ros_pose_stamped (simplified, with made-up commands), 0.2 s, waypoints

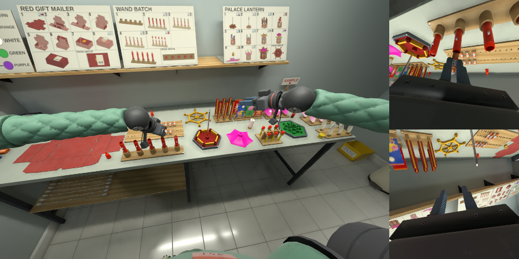R 649 -330 302, 78 46 -42, -51 86 0, 36. L 648 81 152, 48 -27 -84, 50 87 0, 12. Base. Camera 143 -15 612, 74 -11 -67, -15 -99 0
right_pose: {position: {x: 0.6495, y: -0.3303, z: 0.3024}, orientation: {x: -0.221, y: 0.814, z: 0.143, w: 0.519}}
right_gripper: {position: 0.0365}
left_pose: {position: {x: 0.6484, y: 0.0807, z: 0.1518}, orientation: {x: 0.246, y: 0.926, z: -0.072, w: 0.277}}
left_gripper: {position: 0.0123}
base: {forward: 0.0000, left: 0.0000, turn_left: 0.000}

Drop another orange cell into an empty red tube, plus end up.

right_pose: {position: {x: 0.6495, y: -0.3303, z: 0.3023}, orientation: {x: -0.221, y: 0.814, z: 0.143, w: 0.519}}
left_pose: {position: {x: 0.6499, y: 0.0811, z: 0.1477}, orientation: {x: 0.244, y: 0.925, z: -0.078, w: 0.281}}
left_gripper: {position: 0.0002}
base: {forward: 0.0001, left: 0.0000, turn_left: 0.000}
